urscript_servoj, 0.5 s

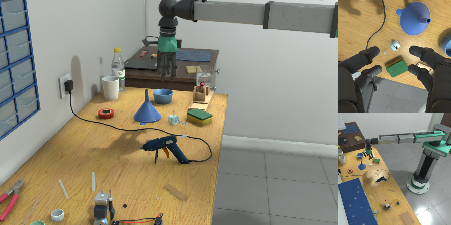R joints 44 179 220 -1 -87 55, 683 -626 213, 2 -4 -100, -16 -99 4, 47, tips 18 -32 147, 18 31 146, -18 31 146, -18 -31 146. Torso joints 889. Camera 1182 676 644, -34 -86 -39, -93 36 1
servoj([0.7755, 0.179, 0.220, -0.0132, -1.5242, 0.9533])
rq_move(159)
set_thumb([0.018, -0.032, 0.147])
set_index([0.018, 0.031, 0.146])
set_middle([-0.018, 0.031, 0.146])
set_ring([-0.018, -0.031, 0.146])
set_torso([0.889])

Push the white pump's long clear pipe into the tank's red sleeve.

servoj([0.8083, 0.179, 0.218, -0.0205, -1.5223, 1.4054])
set_index([0.018, 0.032, 0.146])
set_middle([-0.018, 0.032, 0.146])
set_ring([-0.018, -0.032, 0.146])
